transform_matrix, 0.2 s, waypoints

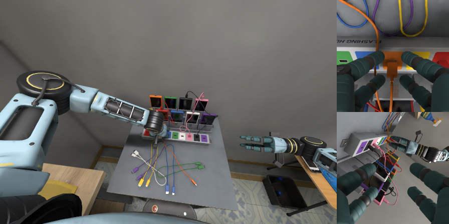R 411 -310 148, 9 97 -21, -58 22 78, 42, tips 19 -29 131, 19 29 132, -19 29 131, -19 -29 131. L 453 96 68, 33 1 -94, -1 100 0, 20, tips 19 18 131, 19 -18 131, -19 -19 131, -19 18 131. Base. Camera 132 8 620, 66 9 -75, 13 -99 0
right matrix: -0.808 -0.582 0.090 0.411 -0.050 0.220 0.974 -0.310 -0.587 0.783 -0.206 0.148; gripper: 0.042; thumb: 0.019 -0.029 0.131; index: 0.019 0.029 0.132; middle: -0.019 0.029 0.131; ring: -0.019 -0.029 0.131
left matrix: -0.943 -0.013 0.333 0.453 -0.012 1.000 0.007 0.096 -0.333 0.003 -0.943 0.068; gripper: 0.020; thumb: 0.019 0.018 0.131; index: 0.019 -0.018 0.131; middle: -0.019 -0.019 0.131; ring: -0.019 0.018 0.131
base: 0.000 0.000 0.000

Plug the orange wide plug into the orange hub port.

right matrix: -0.808 -0.583 0.090 0.411 -0.050 0.221 0.974 -0.310 -0.587 0.782 -0.207 0.148; thumb: 0.019 -0.030 0.131; index: 0.019 0.030 0.131
left gripper: 0.014; thumb: 0.019 0.015 0.131; index: 0.019 -0.015 0.131; middle: -0.019 0.001 0.124; ring: -0.019 -0.002 0.124
